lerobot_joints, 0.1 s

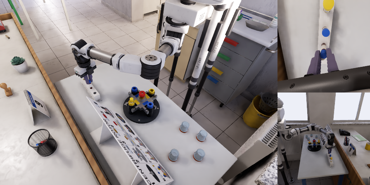R joints -22 96 90 97 83 89 7, 708 -242 107, -1 -1 -100, -99 -12 1, 15. Torso joints 611. Base. Camera 1035 432 774, -51 -44 -74, -68 74 2
{"j1.pos": -21.7, "j2.pos": 96.2, "j3.pos": 89.8, "j4.pos": 97.4, "j5.pos": 83.5, "j6.pos": 89.1, "j7.pos": 7.4, "grip.pos": 13, "t1.pos": 611.2, "forward.pos": 0.0, "left.pos": 0.0, "turn_left.pos": 0.0}

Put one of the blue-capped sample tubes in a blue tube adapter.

{"j1.pos": -21.7, "j2.pos": 98.7, "j3.pos": 87.2, "j4.pos": 96.6, "j5.pos": 80.7, "j6.pos": 91.5, "j7.pos": 7.7, "grip.pos": 10, "t1.pos": 611.3, "forward.pos": -0.1, "left.pos": 0.2, "turn_left.pos": 0.0}
